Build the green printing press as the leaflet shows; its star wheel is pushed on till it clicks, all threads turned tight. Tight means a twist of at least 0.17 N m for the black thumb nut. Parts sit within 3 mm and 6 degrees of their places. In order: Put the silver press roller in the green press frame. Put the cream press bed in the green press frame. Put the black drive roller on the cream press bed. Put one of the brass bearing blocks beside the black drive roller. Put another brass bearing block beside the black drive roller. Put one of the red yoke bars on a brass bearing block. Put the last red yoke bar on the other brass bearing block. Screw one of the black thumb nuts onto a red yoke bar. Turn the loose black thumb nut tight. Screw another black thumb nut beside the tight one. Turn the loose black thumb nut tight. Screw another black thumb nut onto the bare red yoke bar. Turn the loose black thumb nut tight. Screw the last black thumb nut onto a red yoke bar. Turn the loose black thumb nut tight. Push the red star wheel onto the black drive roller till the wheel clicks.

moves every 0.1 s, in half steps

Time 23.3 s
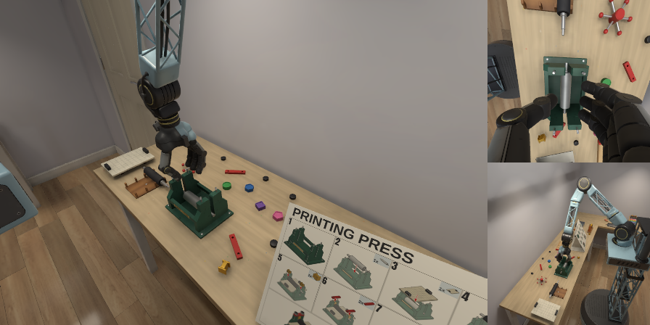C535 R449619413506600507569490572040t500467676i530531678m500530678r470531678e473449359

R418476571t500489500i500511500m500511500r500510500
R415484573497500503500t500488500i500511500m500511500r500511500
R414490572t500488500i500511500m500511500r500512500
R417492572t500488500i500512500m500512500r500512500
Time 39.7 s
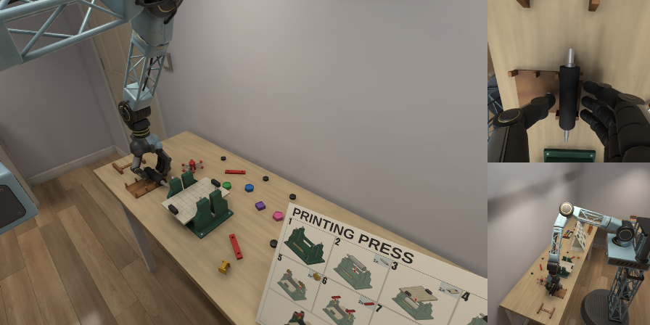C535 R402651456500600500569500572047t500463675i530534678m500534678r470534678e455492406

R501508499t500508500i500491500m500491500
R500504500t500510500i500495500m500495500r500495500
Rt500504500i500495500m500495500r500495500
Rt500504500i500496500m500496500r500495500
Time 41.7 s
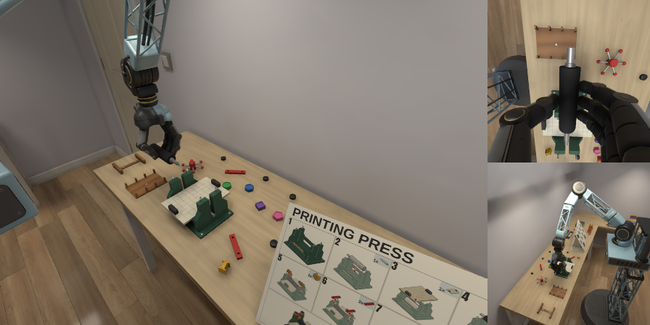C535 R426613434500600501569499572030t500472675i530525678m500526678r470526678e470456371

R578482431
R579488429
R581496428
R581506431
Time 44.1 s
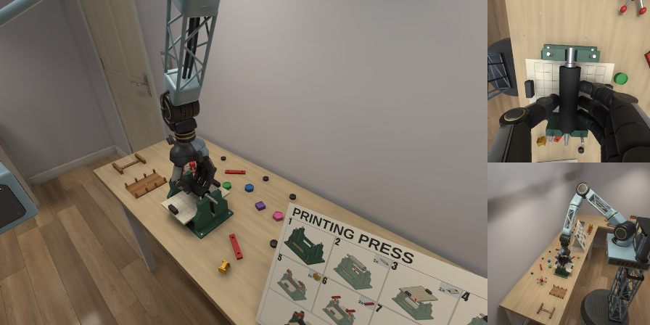C535 R456630408499600501569500572030t500472675i530525678m500526678r470526678e486464352

R500508500
R500508500
R499508499
R499508499
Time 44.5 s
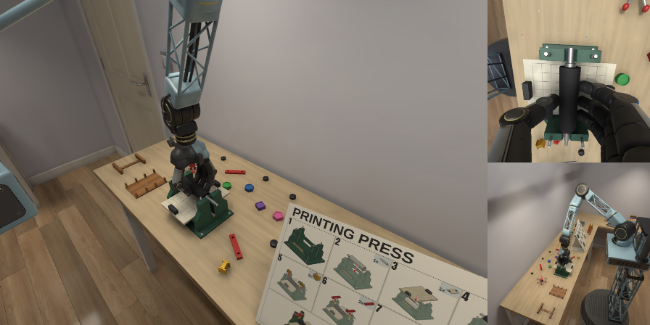C535 R456633408499600501569500572030t500472675i530525678m500526678r470526678e487466353

R500508500
R500508500
R500508500
R500506500
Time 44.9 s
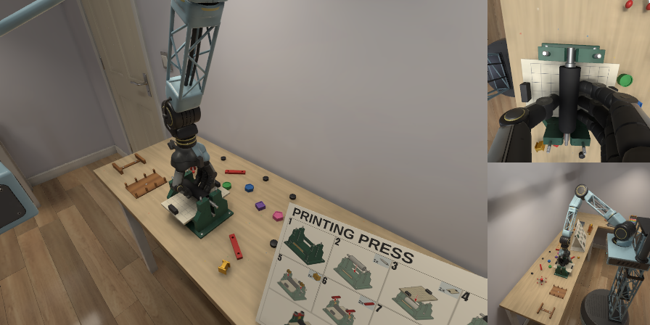C535 R456635408499600501569500572030t500472675i530525678m500526678r470526678e487468354

R500506500
R500508500
R500510500t500514495i500492497m500491497r500493498
R500508500t500505498i500497499m500497499r500498499
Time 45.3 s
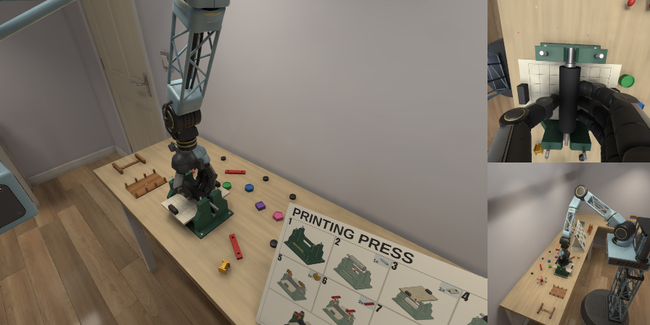C535 R456637408499600501569500572030t500472675i530525678m500526678r470526678e488469355

Rt500499500i500501500m500501500r500501500
hold
Ri500501500m500501500r500501500
Rt500499500i500501500m500501500r500501500
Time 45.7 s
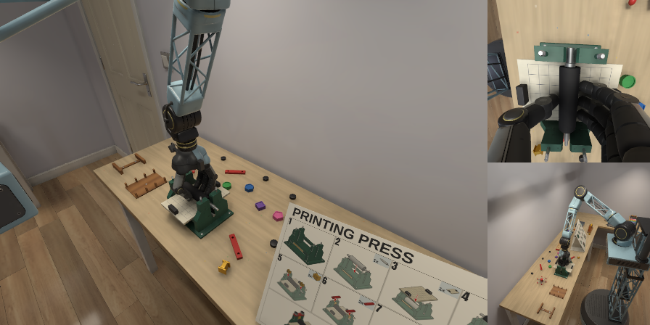C535 R456638408499600501569500572034t500470676i530527678m500527678r470527678e488470355

Rt500497500i500503500m500503500r500503500
Rt500494500i500505500m500505500r500505500
Rr500504500
Rt500497500
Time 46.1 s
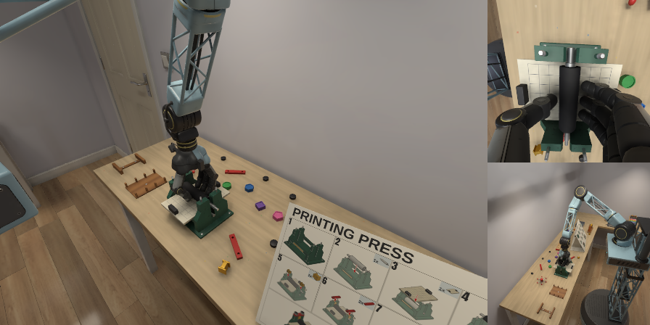C535 R456638408499600501569500572042t500466676i530531678m500531678r470532678e488470355

R500472500
R500434500
R499410499
R497408500
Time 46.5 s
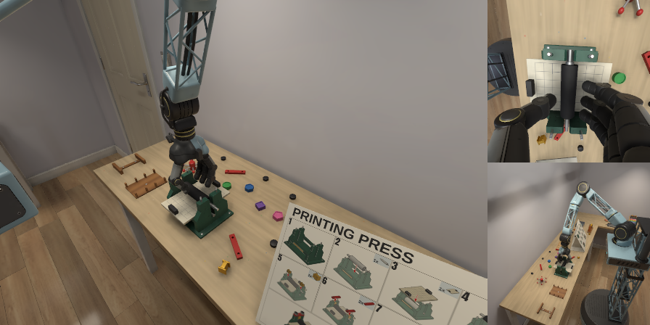C535 R456626408499600501569500572044t500465676i530532678m500532678r470532678e485460351

R500436500
R500474500
hold
hold
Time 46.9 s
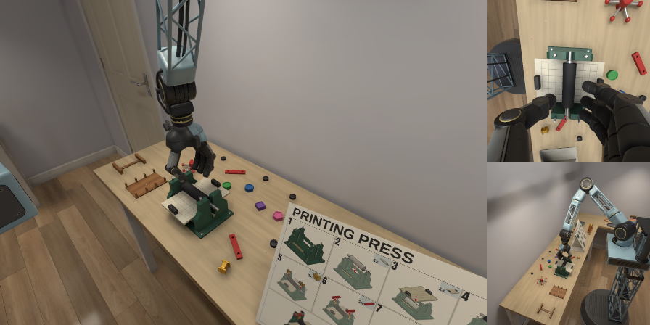C535 R456618408499600501569500572044t500465676i530532678m500532678r470532678e482454346

hold
R499498499t500495502i500508502m500505501r500508502
Rt500479506i500529505m500521504r500529505
R500500500t500463505i500566495m500538503r500566495
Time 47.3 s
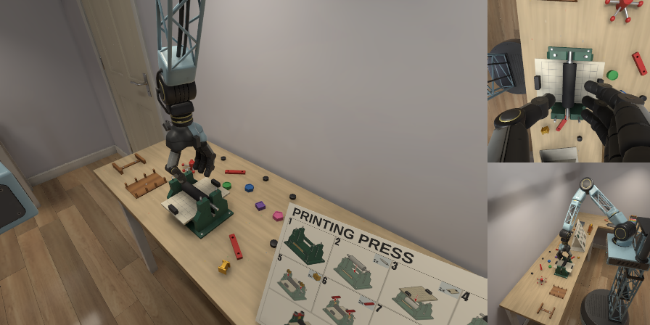C535 R456618408499600501569500572056t500460678i530542681m500539680r470542681e482453346

Rt500451499i500577481m500543500r500577481
Rt500459495i500553481m500539496r500553481
Rt500473494i500523487r500523487
Rt500488496i500512491r500513490
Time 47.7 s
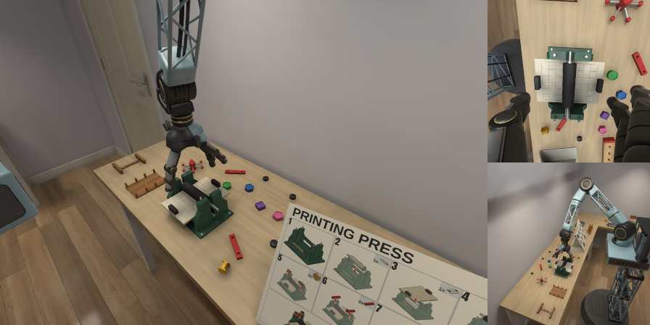C535 R456618408499600501569500572152t500412678i530614666m500588679r470614666e483454346

Rt500495498i500511491r500511491
Rt500499499m500500499
R501492496500506500500t500503499m500496499
R504480490500518500500t500507500m500493500
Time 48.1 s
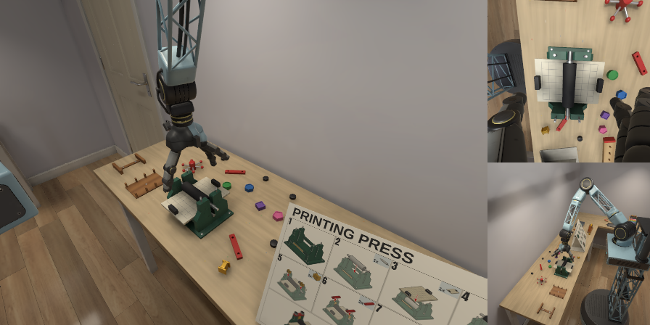C535 R456617408499600501571500571152t500409676i530622659m500588678r470624657e482453346

R510478476499530499500t500509500m500491500
R516482462499538499500t500510500m500490500
R521490452499546496500t500510500m500489500
R524496447499552496500t500508499m500489499
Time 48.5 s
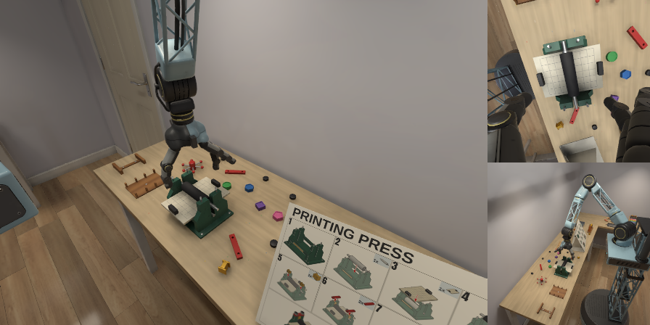C535 R459614400501600500587499549131t500421676i530622659m500576679r470625657e479446342

R522500448499554496500t500506499m500490499
R522502448500554497500t500506500m500490500
R522504451500554497500t500506500m500490500
R521506452499554496500t500508500m500489500
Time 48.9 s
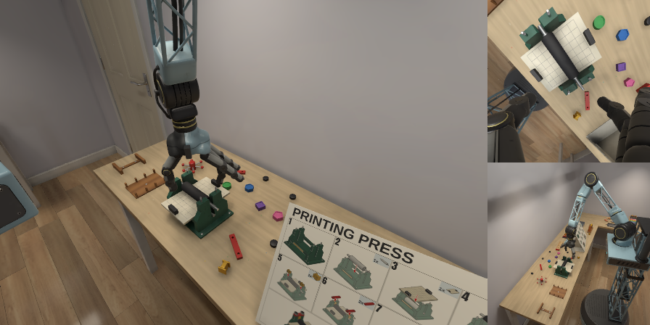C535 R464614389503600500599497511112t500428676i530622659m500563678r470625657e476441339

R521508452499556496500t500509500m500488500
R521510455500556494500t500509500m500488500e496494493
R519510454500554494500t500509500m500488500e500498492
R521512455501554496500t500509500m500488500
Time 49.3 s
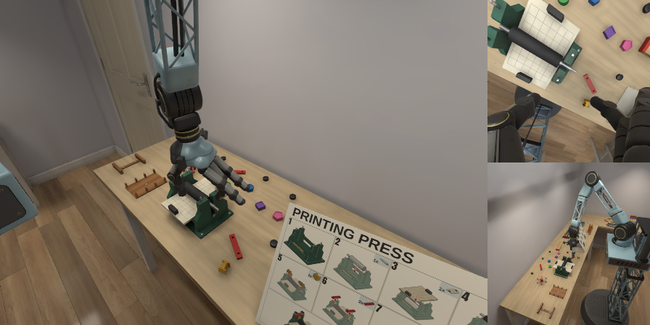C535 R468616381506600498596494474091t500436676i530622659m500551678r470625657e475440338

R519514457501554496500t500509500m500488500
R518516455501554496500t500509500m500488500
R518516458502554493500t500509500m500489500
R518518458502556493500t500510500m500495500e525520471
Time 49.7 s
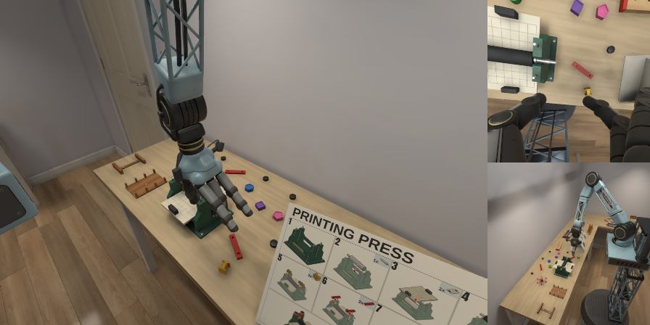C535 R473619370508600497575492434064t500447676i530622659m500535678r470625657e477441335

R519520459503556494500t500511500m500496500
R519524459504556493500t500511500
R518526458504554493500t500512500
R516528462504554493500t500501500m500498500
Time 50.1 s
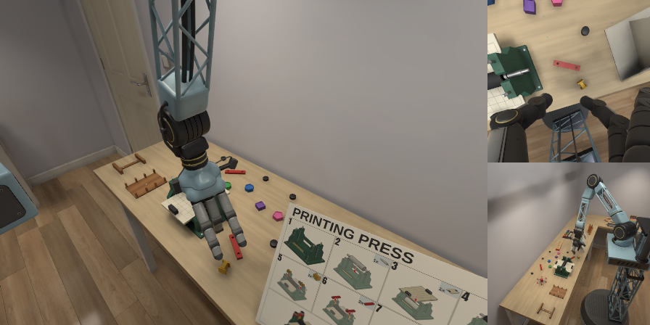C535 R477624361511599496542491410049t500459676i530622659m500531678r470625657e484447326

R516532462504554493500t500505499i500501499m500490498r500497503e542548440
R516536462504554493500i500502498m500500501r500500501e542556434
R516542465506554494500t500506500m500502501e542564434
R513546471507554493500t500504500i500504496m500505501
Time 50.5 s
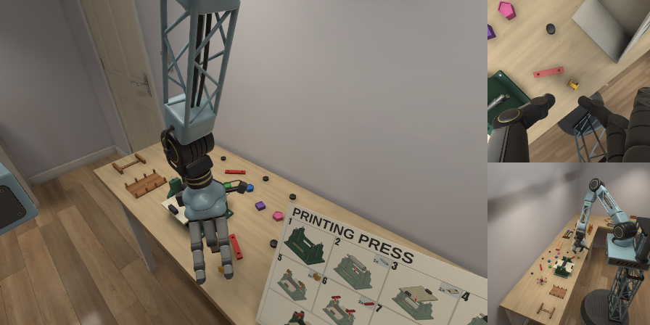C535 R480632353513599494502494400042t500463676i530621660m500529678r470624657e493459313

R512548475506552492500t500503500
R507550482504546493500r500501499
R503544489504538496500i500503497
R502536493504530496500
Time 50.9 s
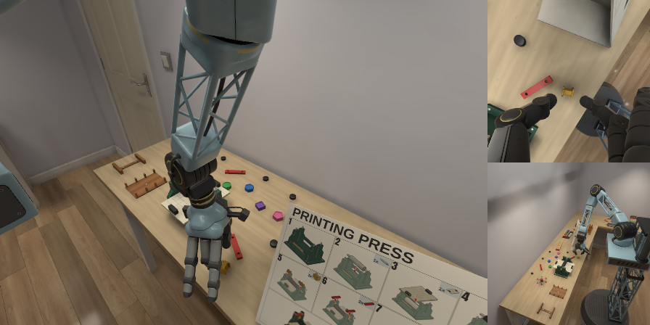C535 R482642349515599493468498405042t500466676i530621660m500531678r470623658e500474303

R501524496501518496500
Rr500502498
Ri500503497
R499498501500500500500
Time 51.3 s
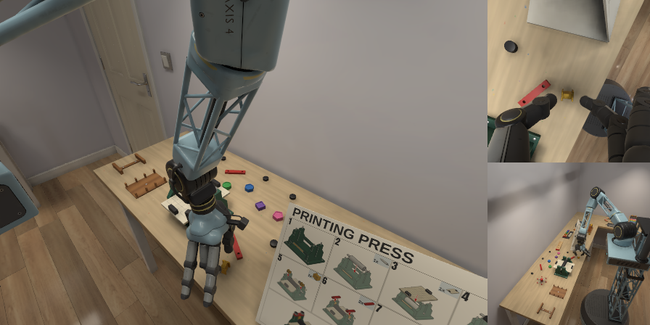C535 R483645349516598493460500408042t500466676i530620661m500531678r470623659e502479301

hold
R499506501500504500500i500503497
R497514506501508499500
R497526506i500503497e511536495
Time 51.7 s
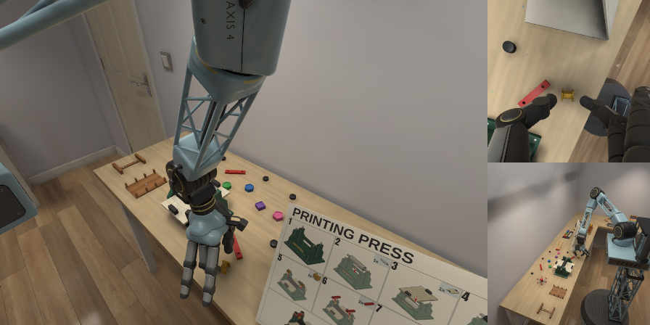C535 R482647349516598493458500409042t500466676i530618662m500531678r470623659e502481301

R500538503500502500500i500506494m500499500r500502498e514546495
R503534500t500504500m500495500
R501520499t500507500m500492500
R499508499t500510500m500489500
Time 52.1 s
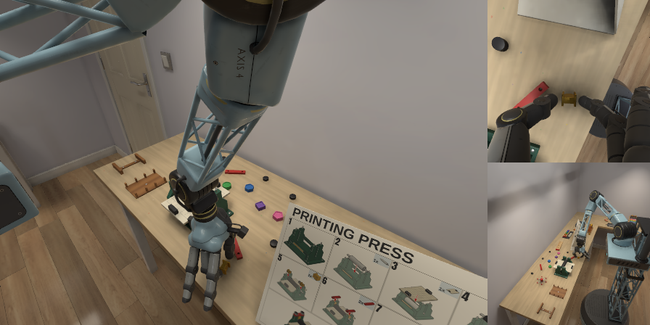C535 R483653350516598492457500410035t500469676i530619662m500527678r470622659e505488301

Rt500510500m500494500
Rt500505500m500495500
Rt500501500m500496499
Rt500506497i500503497m500485494r500500499
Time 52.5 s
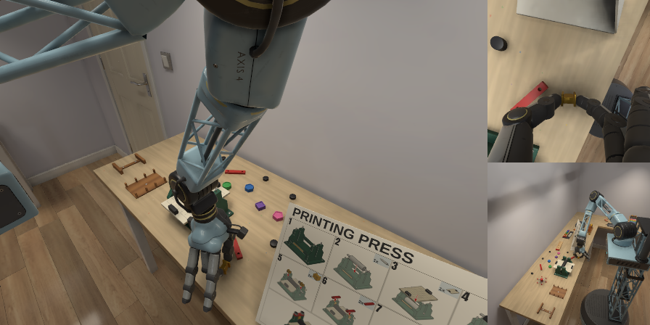C535 R482653349516598492457500410024t500475676i530619662m500522679r470622660e505489301

Rt500513495i500499500m500476490r500496503
Rt500517493i500496503m500473488r500493505
R500476500i500495504m500475489r500494505
R500446503t500517494i500496503m500474489r500496503
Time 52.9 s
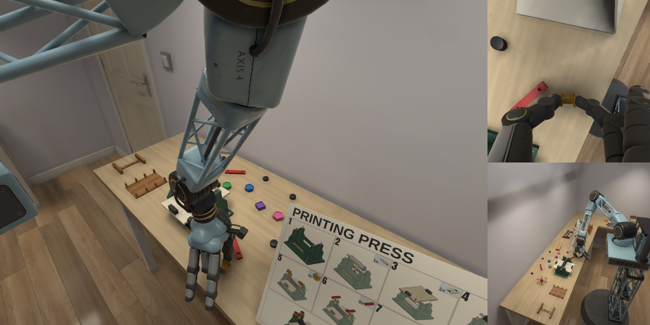C535 R482652349516598492457500410021t500475675i530611668m500520678r470611668e504487300

R498418510501492501500r500498501
R494402520500480503500i500498501r500498501e460394508
R488398537500462503500r500498501e454392513
R485404553501444504500i500498501r500495503e447392534
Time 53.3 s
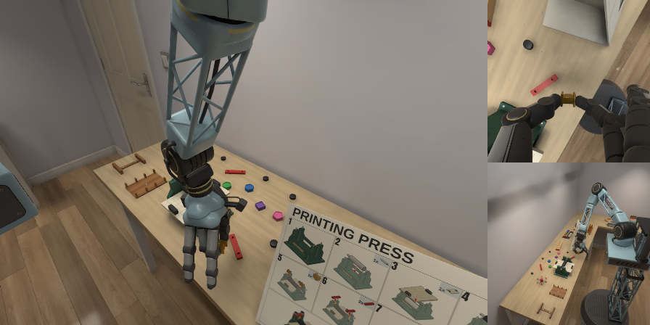C535 R481632354516599495471500404021t500475675i530608670m500520678r470608670e497466302

R482416570500432506500i500496503r500494503e444398557
R476430584500426503500i500495503r500495503
R474446594501424501500i500497502r500495502
R471458600501422501500i500501499r500495502
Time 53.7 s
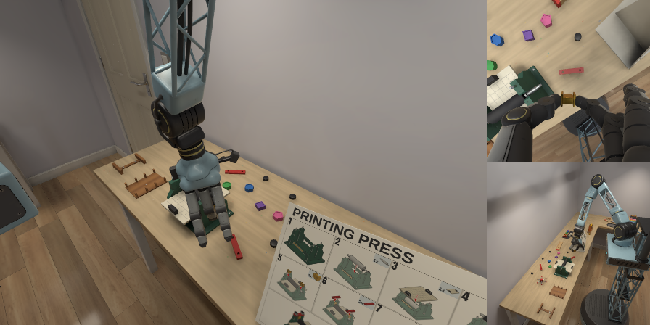C535 R477618368515599502516500401021t500475675i530604672m500520678r470603673e485447316

R471474606503426500500i500499500r500496502e473476573
R470492607503430497500i500499500r500495502e487500570
R479520582503446497500i500497502
R488548545501466499500i500496502
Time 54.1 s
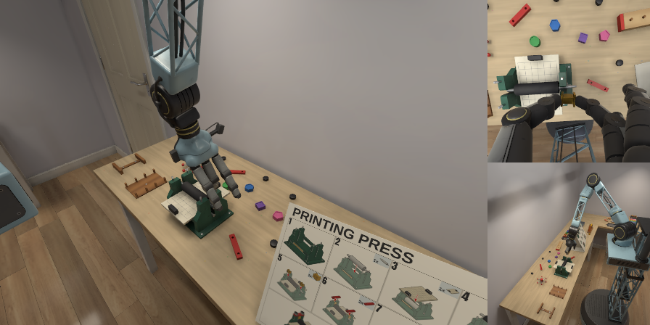C535 R470615392512599511567500426021t500475675i530603673m500520678r470596676e482446332

R495548515501484499500
R500524503i500498501
Ri500498501
R499498499
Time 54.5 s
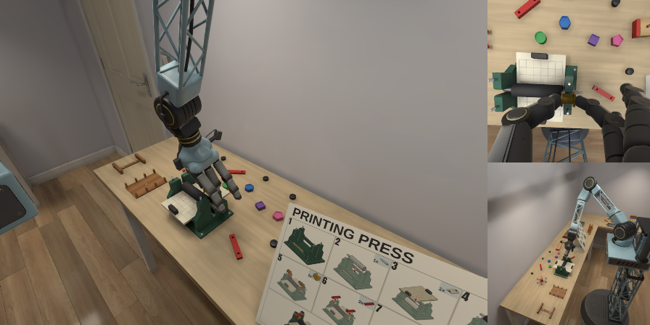C535 R470622394512599512572500431021t500475675i530600675m500520678r470595676e486453335

hold
R500504497
R497506497503502500500
R497508497503504500500
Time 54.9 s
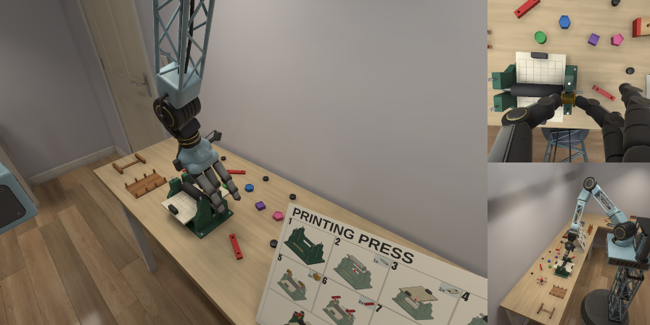C535 R469622394512598513572500430021t500475675i530598675m500520678r470595676e487454334

R499508496
R500510497
R500510500
R500510500
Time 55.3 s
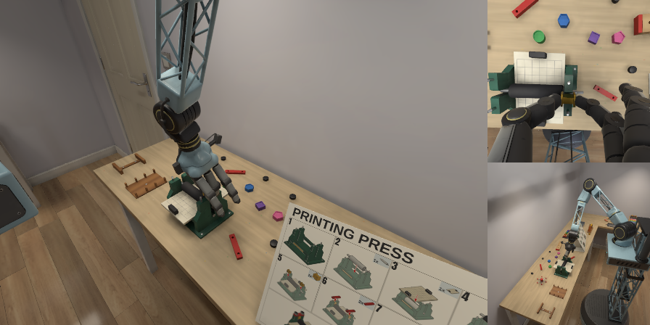C535 R469624394512598513571501430021t500475675i530598675m500520678r470595676e489456333

R500508500
R500508500
R500510500
R499510499
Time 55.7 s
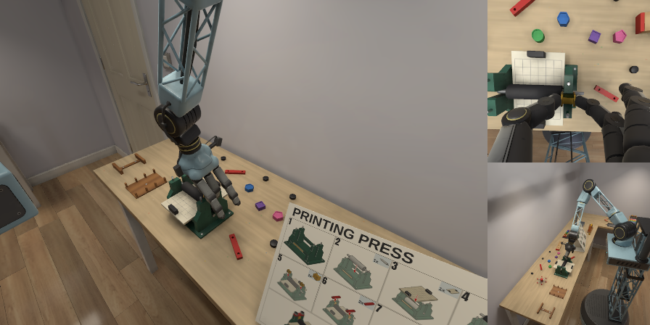C535 R469627394512598513571501430021t500475675i530598675m500520678r470595676e490459333

R500508500
R500508500
R500510500
R500510500t500512496m500481493
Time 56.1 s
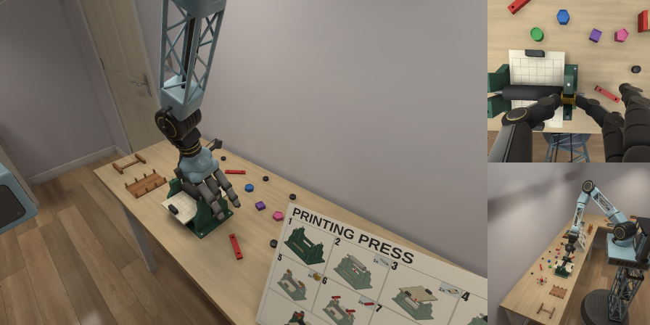C535 R469629394512598513571501430021t500475675i530598675m500520678r470595676e491461334

Rt500503499m500494498
R499502501t500499500m500501500
hold
R500500500t500499500
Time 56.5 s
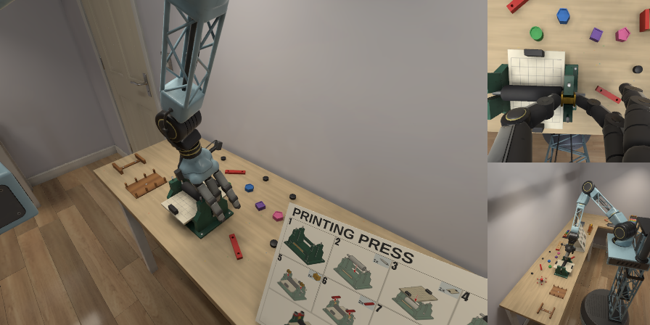C535 R469630394512598513571501430025t500474676i530598675m500522678r470595676e492462334

Rt500499500m500500499
Rt500497500m500502500
Rt500494500i500510494m500507500r500511494
Ri500516491r500517491
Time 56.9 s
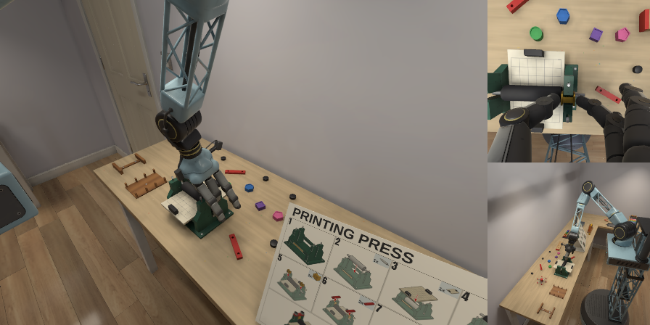C535 R469630394512598513571501430030t500471676i530600674m500525678r470597675e492462334

Rt500497500i500516490r500517490
R499492499t500500501i500514490r500515490e499496496
R497466497t500501500i500511492r500513490e483466491
R499442487500502500500t500499500i500509493m500502500r500510492e466438482
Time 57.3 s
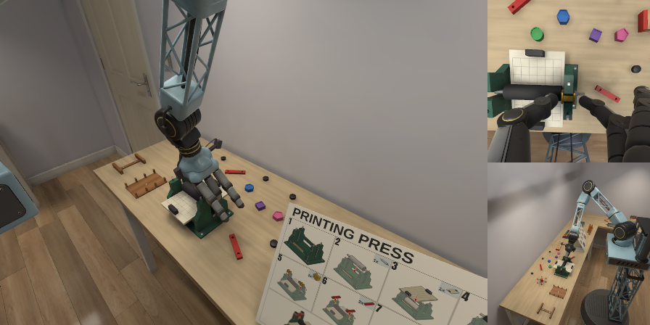C535 R469627393512598513571501430037t500468676i530619662m500529678r470617663e490459333

R509444455499512501500i500505495r500507495
R521460421500520503500i500503497r500504497
R533480402500526503500t500499500
R536496396499528504500e499484415
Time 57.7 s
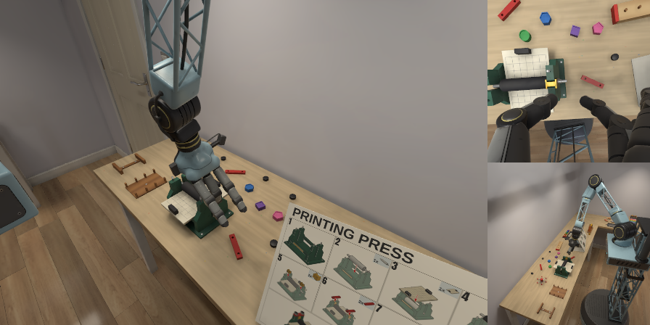C535 R473618379513598512561501421040t500467676i530624657m500531678r470624657e485448320

R537504397497528503500e502492415
R540506397497528503500e499494418
R543506398497530503500
R544508399499532501500
